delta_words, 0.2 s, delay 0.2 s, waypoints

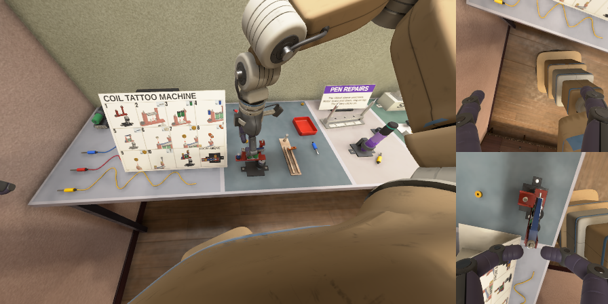R 55 377 297, 0 100 0, 23 0 -97, 20, tips 0 -19 130, 0 18 131. L -376 191 54, 0 100 0, 92 0 38, 126, tips 0 75 146, 0 -74 147. Base. Camera 1357, 0 81 59, 100 0 0

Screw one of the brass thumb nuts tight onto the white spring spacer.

R up 41 tipaway 0 open 1t500500500i500500500 L right 0 tipaway 0 B500501500
